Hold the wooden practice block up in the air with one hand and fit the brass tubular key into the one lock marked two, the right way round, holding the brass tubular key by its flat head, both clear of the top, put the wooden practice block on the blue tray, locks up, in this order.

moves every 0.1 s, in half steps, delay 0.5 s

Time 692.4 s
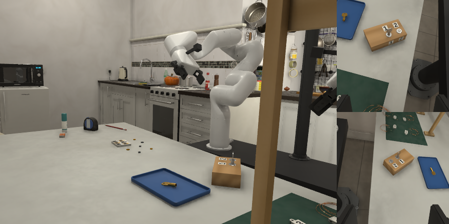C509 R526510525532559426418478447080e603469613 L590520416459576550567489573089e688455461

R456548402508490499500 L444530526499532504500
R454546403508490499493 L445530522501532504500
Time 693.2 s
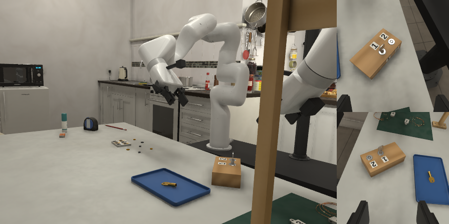C509 R508529484545566440428487432056e561454581 L566533426482575563594493534089e658456449

R456550404508490499500 L449540523500532502500
R461550406506490499496 L456544526500530502500
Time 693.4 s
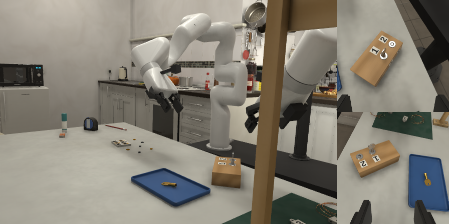C509 R503534474548568444431489428050e553457571 L560536428489576564597495523089e650459447

R472564416506490499500 L465554529499530504500
R492584434508490499500 L481572530499528504500
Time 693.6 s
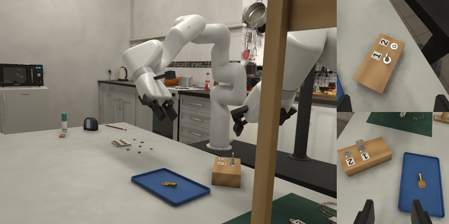C509 R499538464550569448434491425044e545461562 L554539430495576565599497511089e643462446

R508582454506492501500 L493570528498524502500
R515568473504494501500 L502558520498516502500
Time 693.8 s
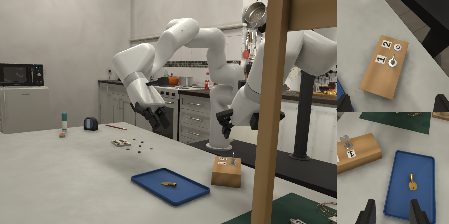C509 R494544454553570452437494423040e537469552 L549544433502576565600497499089e635467444

R510538490 L502532512500510502500
L503514504
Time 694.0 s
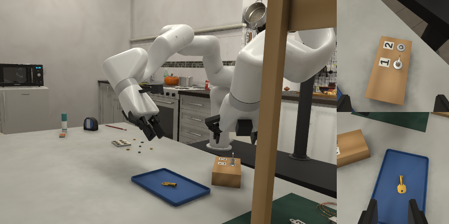C509 R491550445555571456440497420036e531479544 L545549436509576564599498488089e629471443

R500504500500500500500
hold
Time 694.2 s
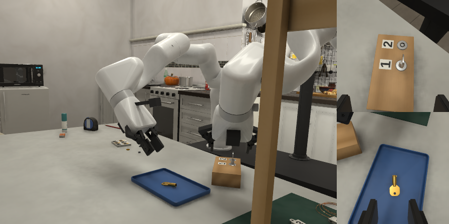C509 R492560439557572461443500418036e528487539 L544557439514576563598499479089e625475443

hold
R502502500 L500504502
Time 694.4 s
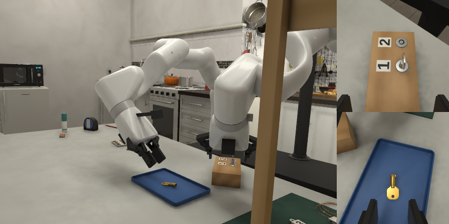C509 R493564438557573462444500417036e527489537 L544561440516576562597500475089e624476443

R507506495 L502512512
R516514489 L504524524
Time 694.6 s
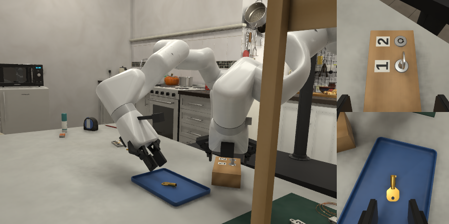C509 R493565438557573462445500417036e527489537 L544561440517576562597500474089e624476443

R525524483 L509542539
R529530481 L511554547498498500500e498496525
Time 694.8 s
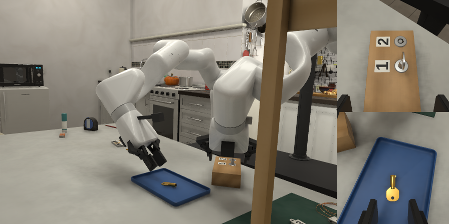C509 R493565438557573462445500417036e527489537 L544561440517576562597500474089e624476443

R523530484 L513556548
R518524489 L509546541
